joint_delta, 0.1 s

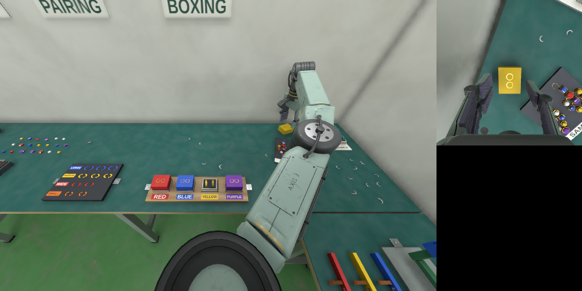R joints 46 99 -88 36 -93 94 -123, 855 -362 65, 6 -13 -99, -92 -38 0, 61. Torso joints 574. Base. Head 0 45. Camera 238 0 506, 71 0 -71, 0 -100 0

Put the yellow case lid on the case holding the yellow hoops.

R500499498504497494504500 B500500500
